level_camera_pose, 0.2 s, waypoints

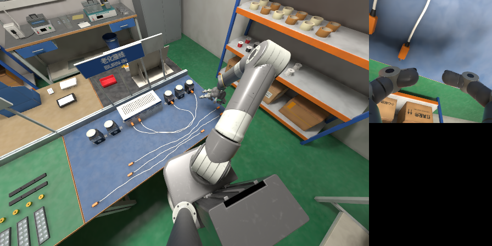R 260 819 696, 1 98 21, -89 -9 45, 32, tips 0 -29 158, 30 124 157, 0 26 160, -30 124 157. Base. Camera 1698, 0 86 50, 100 0 0
R565705424501598521411491545032t500500500i500500500m500500500r500500500 B500500500

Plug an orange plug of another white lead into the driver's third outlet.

R570707421505598519419493558032i500499501
